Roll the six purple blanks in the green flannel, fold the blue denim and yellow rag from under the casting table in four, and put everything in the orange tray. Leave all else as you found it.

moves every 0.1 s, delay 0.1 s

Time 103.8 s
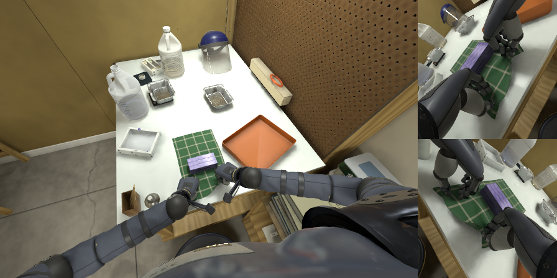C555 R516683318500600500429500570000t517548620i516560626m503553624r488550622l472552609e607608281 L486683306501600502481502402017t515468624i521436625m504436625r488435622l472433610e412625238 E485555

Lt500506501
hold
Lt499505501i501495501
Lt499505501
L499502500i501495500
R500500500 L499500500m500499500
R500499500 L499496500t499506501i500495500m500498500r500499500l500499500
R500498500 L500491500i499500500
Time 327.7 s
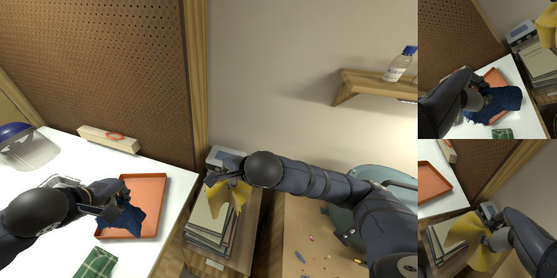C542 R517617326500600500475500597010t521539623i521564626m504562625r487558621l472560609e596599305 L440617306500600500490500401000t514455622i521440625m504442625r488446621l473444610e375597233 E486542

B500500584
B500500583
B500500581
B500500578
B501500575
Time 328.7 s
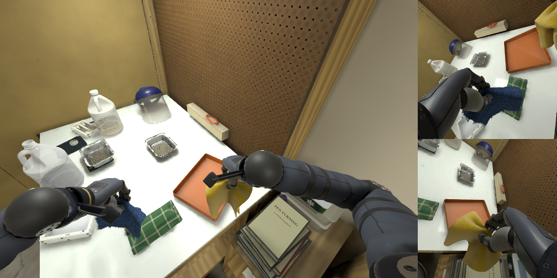C542 R518617326500600500475500597009t523539623i521565626m504561625r487558621l472560609e598599304 L440617306500600500490500401000t514455622i521440625m504442625r488446621l473444610e376597234 E486542

B500500538
L501500501 B500500530
R502500500 B500500522
B500500513
R502500499500500500500 L502499500 B500500506
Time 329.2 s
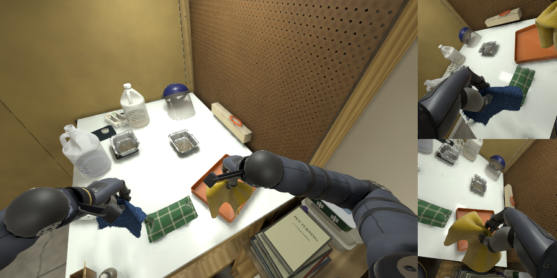C542 R518617326500600500475500597009t523539623i521565626m504561625r487558621l472560609e599599302 L440617306500600500490500401000t514455621i521440625m504442625r488446621l473444610e376597236 E486542

hold
hold
hold
R499499500
hold
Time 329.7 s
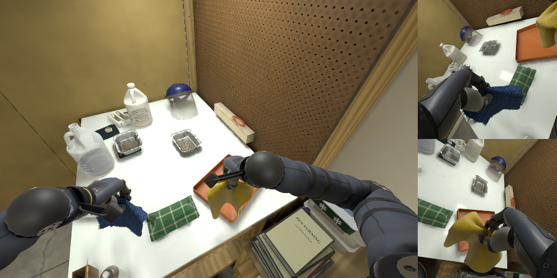C542 R518617325500600500475500597009t523539623i521565626m504561625r487558621l472560609e599599302 L441617306500600500490500401000t514455621i521440625m504442625r488446621l473444610e376597237 E486542

hold
L500500500
hold
hold
hold
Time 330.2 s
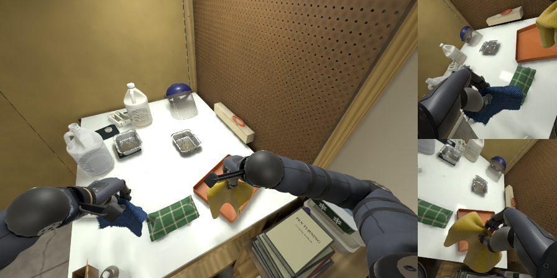C542 R518617326500600500475500597009t523539623i521565626m504561625r487558621l472560609e599599302 L440617306500600500490500401000t514455621i521440625m504442625r488446621l473444610e376597237 E486542

hold
hold
hold
hold
hold
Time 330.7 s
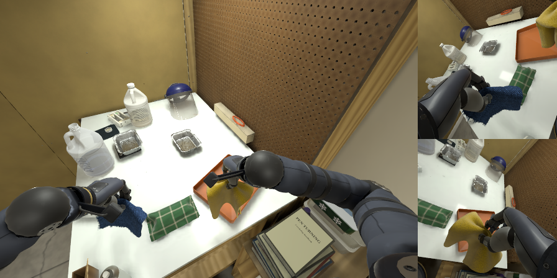C542 R518617326500600500475500597009t523539623i521565626m504561625r487558621l472560609e599599302 L440617306500600500490500401000t514455621i521440625m504442625r488446621l473444610e376597237 E486542

hold
hold
hold
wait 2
R500500500
R498501501499502500500
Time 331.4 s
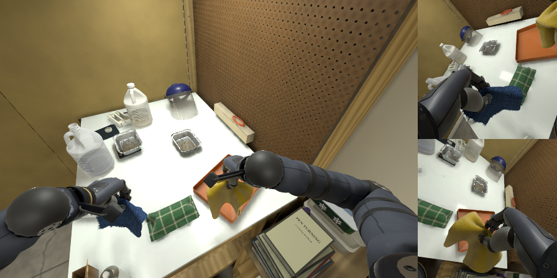C542 R518617326500600500475500597009t523539623i521565626m504561625r487558621l472560609e599599302 L440617306500600500490500401000t514455621i521440625m504442625r488446621l473444610e376597237 E486542

R495502502499504500500
R492503503498507500500
R491505504498509500500
R489506504498511500500
R488507504497512501500e479504510
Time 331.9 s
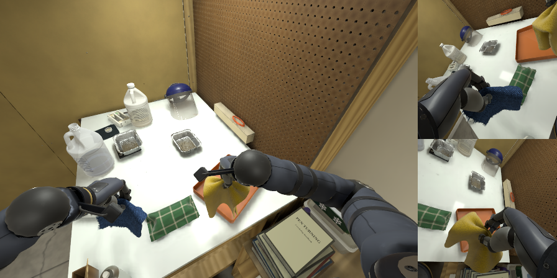C542 R514619327500600497489503599009t522539623i521564626m504561625r487558621l472560609e591603305 L440617306500600500490500401000t514455621i521440625m504442625r488446621l473444610e376597237 E486542

R488508504497513501500t496517493e481498512
R489508505497513500500i499487496e483496512
R489508505497512500500e485490514
R489508504496512501500e488484516
R490508504497513501500e489482516
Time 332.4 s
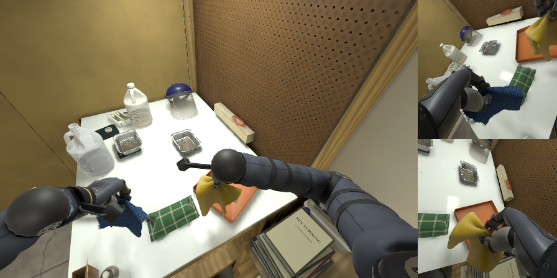C542 R508624329497600491513509599010t519538623i521564625m504562625r487558621l472560609e582599312 L441617306500600500490500401000t514455621i521440625m504442625r488446621l473444610e376597237 E486542

R491509504497513500500e488484514
R491509504497513500500e487487512
R491509503497513501500t499518493m500496498e487490510
R491509503496513501500e487492509
R492510503496512501500e487493507
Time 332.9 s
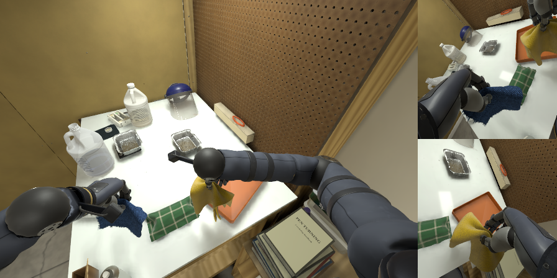C542 R502629331494599486536515592010t517538624i521564625m504562624r487558621l472560609e575593319 L440617306500600500490500401000t514455621i521440625m504442625r488446621l473444610e376597237 E486542

R490512503496512501500e488495506
R490515502496511502500e489496504
R489516502495511503500e490498503
R489517503495510503500e492497503
R490519503495510503500e493495504
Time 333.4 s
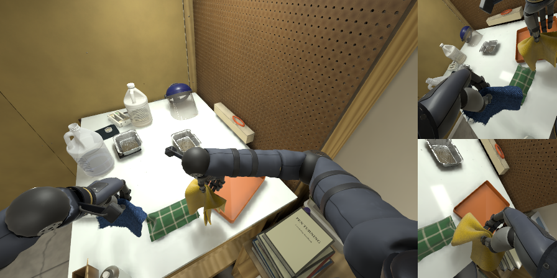C542 R497637332487597480554524581010t515538624i521563625m504562624r487558621l472560609e569591321 L441617306500600500490500401000t514455621i521440625m504442625r488446621l473444610e376597237 E486542

R492520503495510504500e495497502
R497520504495508504500e500503499
R501520505496505504500e504507496
R505520506496503503500
R508518508496501503500
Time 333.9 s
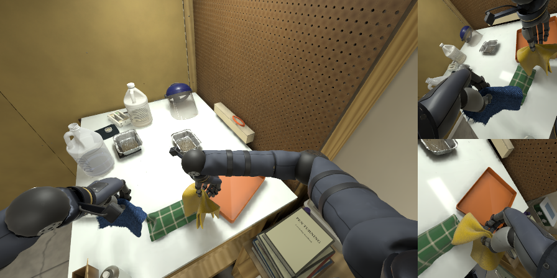C542 R495648335478594474561534571010t515537624i521562625m504562624r487558621l472560609e570592320 L441617306500600500490500401000t514455621i521440625m504442625r488446621l473444610e376597237 E486542

R511516510497500503500
R512514512497500503500
R513511515497500503500
R513509516497500503500
R514508516497500503500
